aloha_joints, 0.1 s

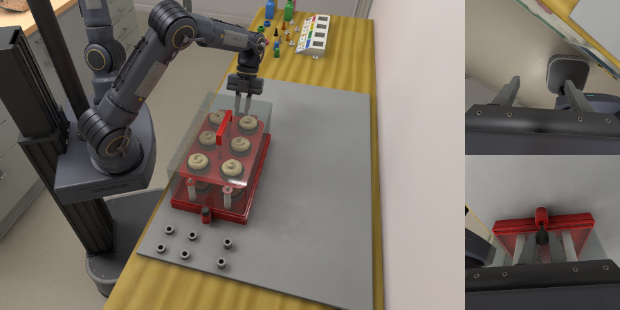R joints -28 48 -8 78 -27 86 -27, 473 -115 90, -23 -39 -89, 87 -50 -1, 20. L joints -28 2 -32 90 -19 87 -4, 382 334 263, 0 0 -100, 0 -100 0, 75. Torso joints 510. Base. Camera 227 -950 800, 17 67 -72, 97 -25 0
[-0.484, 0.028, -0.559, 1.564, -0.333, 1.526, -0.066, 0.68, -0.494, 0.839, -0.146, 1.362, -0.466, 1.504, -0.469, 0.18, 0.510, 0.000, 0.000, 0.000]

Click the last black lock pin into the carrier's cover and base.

[-0.484, 0.027, -0.559, 1.565, -0.333, 1.526, -0.066, 0.68, -0.490, 0.854, -0.146, 1.359, -0.465, 1.503, -0.470, 0.00, 0.510, 0.000, 0.000, 0.000]
